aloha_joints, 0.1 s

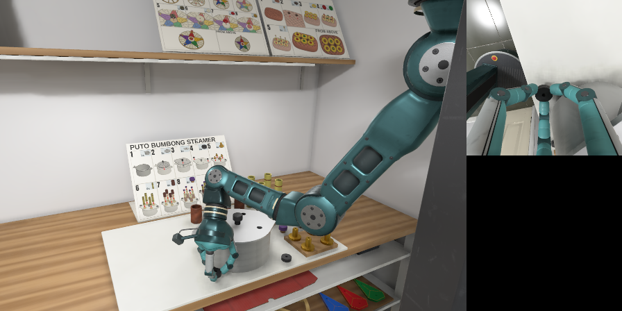R joints -54 23 75 34 -110 78, 287 358 48, 8 -4 -100, 96 -26 9, 23, tips 0 -21 151, 17 10 151, -17 10 151. Torso joints 763. Base. Camera -419 351 573, 96 -4 -28, -4 -100 2
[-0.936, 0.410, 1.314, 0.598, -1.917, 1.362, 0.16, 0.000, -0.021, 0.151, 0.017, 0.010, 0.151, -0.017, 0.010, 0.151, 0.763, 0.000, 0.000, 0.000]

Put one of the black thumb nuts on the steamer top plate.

[-0.921, 0.370, 1.505, 0.635, -1.968, 1.426, 0.06, 0.000, -0.008, 0.146, 0.002, 0.001, 0.143, -0.001, 0.001, 0.143, 0.763, 0.000, 0.000, 0.000]
